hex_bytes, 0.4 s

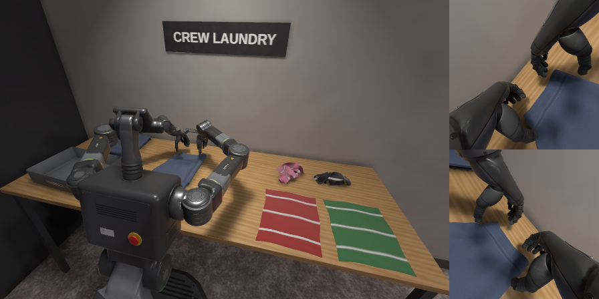R -146 658 1126, -6 100 -6, -17 5 98, 68, tips 15 5 124, 21 88 125, 4 88 125, -13 89 122, -27 91 109. L -264 663 1170, 3 100 -7, -61 -4 -79, 73, tips 15 -3 125, 21 -91 125, 4 -91 125, -13 -92 122, -27 -92 108. Base. Camera 733, 1 50 87, 100 -2 0

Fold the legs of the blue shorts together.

7CE89684D8168077FD4AA8008008008008008008008008008008008008008008008137E38207ED8078313BB800800800800800800800800800800800800800800800800800800
